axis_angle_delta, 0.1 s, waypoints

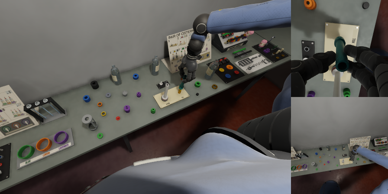R 605 -492 179, 1 0 -100, -99 -11 -1, 10, tips 0 -17 176, 15 17 178, -15 14 179. Base. Head -21 57. Camera 121 -35 890, 51 -19 -84, -36 -93 0

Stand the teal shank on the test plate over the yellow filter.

position: 0.0 0.0 0.0; rotation: 0.02 -0.15 -0.99 0.5; gripper: 0.0; thumb: 0.0 0.3 -0.1; index: 0.0 -0.3 -0.1; middle: 0.0 -0.2 -0.1
base: 0.0 0.1 0.0
head: 0.2 0.0
